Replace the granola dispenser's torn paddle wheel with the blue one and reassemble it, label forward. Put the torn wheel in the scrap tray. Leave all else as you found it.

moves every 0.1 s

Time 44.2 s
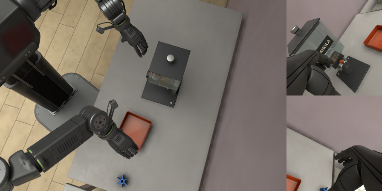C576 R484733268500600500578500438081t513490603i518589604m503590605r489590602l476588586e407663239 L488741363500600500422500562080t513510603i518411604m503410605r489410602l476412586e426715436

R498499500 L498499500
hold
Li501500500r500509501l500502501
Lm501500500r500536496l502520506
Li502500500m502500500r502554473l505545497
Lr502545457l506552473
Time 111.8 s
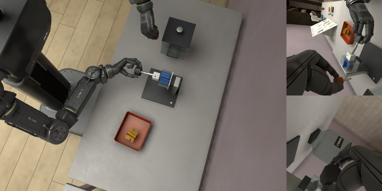C576 R493779352594516469532496595037t512513605i520562606m505562606r492534556l482533550e410752279 L512744378561577481530500595003t513473605i513451606m505462554r492465548l482466544e452686465

Ri500494500
Rt501508499i499496499m500495498r500500499
Rt502524495i499491497m500489496r500500498l500500498
Rt503529493i498490497m500487496r500500497
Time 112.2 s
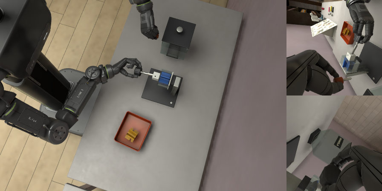C576 R493779352594516469532496595035t513513605i520560605m505560605r492534555l482533549e410752279 L512744378561577481530500595003t513473605i513451606m505462554r492465548l482466544e452686465

Rt502527493i499489497l501500498
Rt502527493i498487497m499487496r500500498l501501498
Rt502528492i498486496m499486495r500500498 Lt502490497i501508498
Rr500500498l500500498
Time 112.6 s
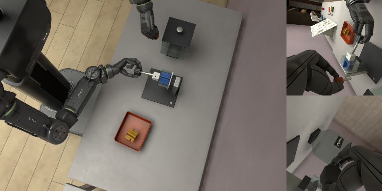C576 R493779352594516469532496595033t513514605i520560605m505560605r492534552l483534547e410752279 L512744378561577481530500595003t513473605i513451606m505462554r492465548l482466544e452686465

Rt502529491r500500498l500500498
Rt502530491i499485496m500485495r500500498
R499498499501500501500r500500498l500500498
R499494498503499506500t503531490i498484496r500500498l500501498
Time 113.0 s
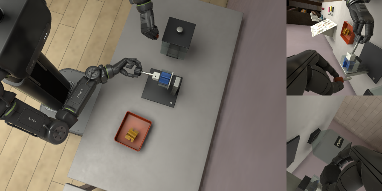C576 R493779352594516469532496595033t512515605i521560605m505560605r492533550l482534545e410752279 L512744378561577481530500595003t513472604i513450606m505462554r492465548l482466544e452686465

R500489497506498511500t503532489m500484494r500501498
R504488496507498511500
R509490495506498509500t503533489i498483495l500501499
R514494494
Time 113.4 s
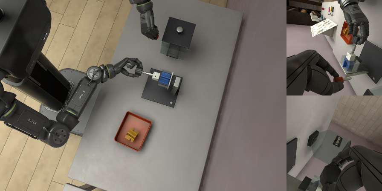C576 R494776351592528473530494595033t512515604i520560606m506560605r492534548l482535543e412750276 L512744378561577481530500595003t513472604i513450606m505462554r492465548l482466544e452686465

R517496494t504535487i498481494m499482493r500501499 Lt500492498
R517498494
R517499494i497482494
R512499495t503535487r499501500
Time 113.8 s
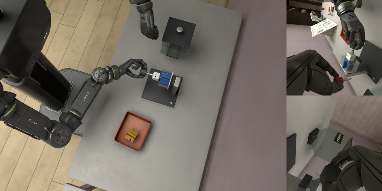C576 R499776350591531474530493595033t513515604i521560605m505560605r492535547l482535542e415748276 L512744378561577481530500595003t513472605i513450606m505462554r492465548l482466544e452686465

hold
hold
hold
hold
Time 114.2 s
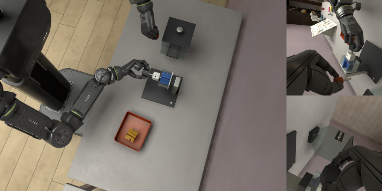C576 R502776349591531474530493595033t513514604i520559605m505560605r491536547l482535542e416748276 L512744378561577481530500595003t513472605i513450606m505462554r492465548l482466544e452686464

hold
R503499498
R510499496
R515499494e511493501
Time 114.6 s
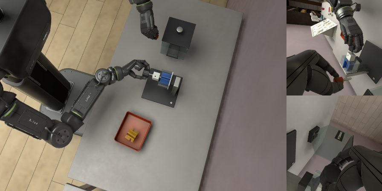C576 R503775348591531474530493595033t513514604i520559605m505560605r491536547l482535542e417747276 L512744378561577481530500595003t513472605i513450606m505462554r492465548l482466544e452686465

R517499493
R512499495t501536487
hold
hold
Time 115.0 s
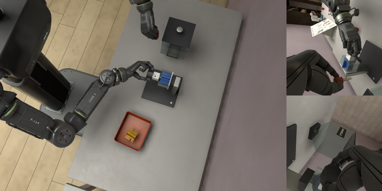C576 R507776347591531474530493595033t513514604i520559605m505560605r491536547l482535542e419746276 L512744378561577481530500595003t513472605i513450606m505462554r492465548l482466544e452686465

hold
hold
hold
R500499499t500519496i499491498m500491498 L499501493
R499499500t500501500i500499500m500499500 L499503487
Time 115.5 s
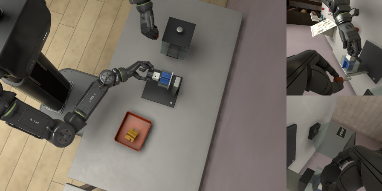C576 R507775347591531474530493595033t513514604i520560605m505560605r491536547l482535542e419746276 L512744378561577481530500595003t513472605i513450606m505462554r492465548l482466544e452686464

R498499500t500499500i500501500m500501500 L499505478
Rt500499500i500502500m500502500 L499507471
Rt500499500i500502500m500502500 L499508466
R496498499t500498500i500503500m500503500 L499509464
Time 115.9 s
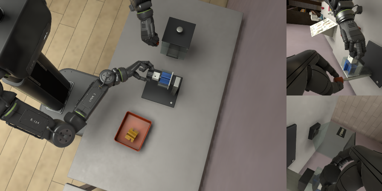C576 R507775347591531473530493595038t513511605i520562605m505562605r491536547l482535542e419746276 L513746370561577481530500595003t513472605i513450606m505462554r492465548l482466544e459685459

R485494502t500494500i500508500m500508500r500500501l500499503 L499509463e527499472
R473487503501499501500t500492500i500511500m500511500r500498505 L498509463
R467477496502496505500t500494500r500499504l501498505 L498509463
R468467484503492509500t499498500l500499502 L498510464
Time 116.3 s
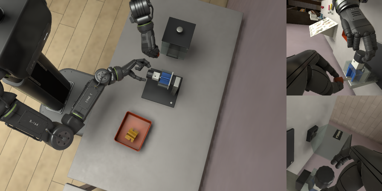C576 R500772348591533475529493595055t513505605i520572606m505572605r491534551l482534546e417746272 L513749358561577481530500595003t513472605i513450606m505462554r492465548l482466544e467686451

R473460472504489513500r500500502l500500501 L497513466
R478457464506488515500l500500501 L497516469
R481455460506487516500r500500502e503435439 L496520473
R482455459506487516500e501426442 L495521478
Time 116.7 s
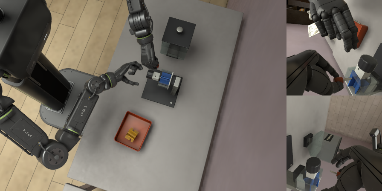C576 R493760338587547488518491598056t512505605i520573606m505574605r491534553l482533547e418731254 L513755348561577481530500595003t513472605i513450606m505462554r492465548l482466544e472692443

R483454459506486516500r500500502l500500501 L495519484
R484457461506487516500l500500501 L495516488
R488467472505491512500l500500501
R493480484l501500501
